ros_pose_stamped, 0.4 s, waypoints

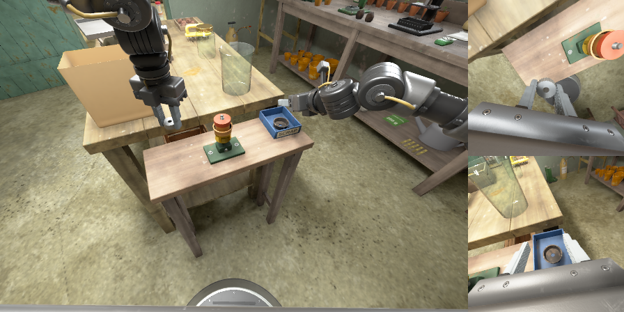R 695 -191 138, 80 29 -52, 34 -94 0, 66. L 520 173 183, -1 0 -100, -28 -96 0, 35. Camera 128 0 500, 66 1 -76, 1 -100 0
right_pose: {position: {x: 0.6951, y: -0.1909, z: 0.1383}, orientation: {x: -0.859, y: -0.150, z: -0.481, w: 0.084}}
right_gripper: {position: 0.0662}
left_pose: {position: {x: 0.5200, y: 0.1731, z: 0.1825}, orientation: {x: -0.990, y: 0.141, z: 0.003, w: 0.000}}
left_gripper: {position: 0.0350}

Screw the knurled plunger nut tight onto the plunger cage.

right_pose: {position: {x: 0.6952, y: -0.1901, z: 0.1384}, orientation: {x: -0.859, y: -0.150, z: -0.481, w: 0.085}}
left_pose: {position: {x: 0.5708, y: 0.0736, z: 0.1925}, orientation: {x: -0.999, y: 0.035, z: 0.003, w: -0.001}}
left_gripper: {position: 0.0000}
